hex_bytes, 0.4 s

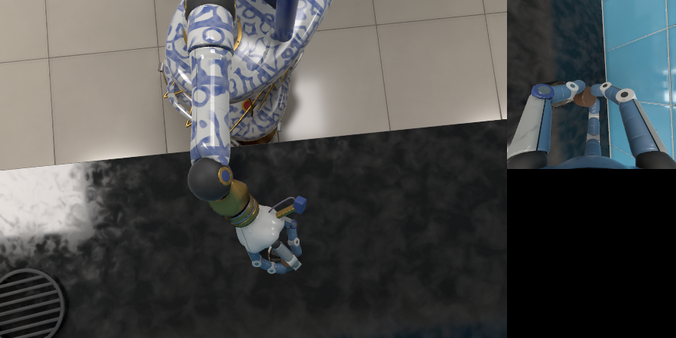R 66 1055 -49, 57 60 -56, -40 -39 -83, 17, tips 0 -19 144, 5 4 144, -18 16 145. Camera 1293, -1 99 12, 100 1 0

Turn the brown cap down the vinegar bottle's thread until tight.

7E28148065B4691A28D8F800800800800800800800800800
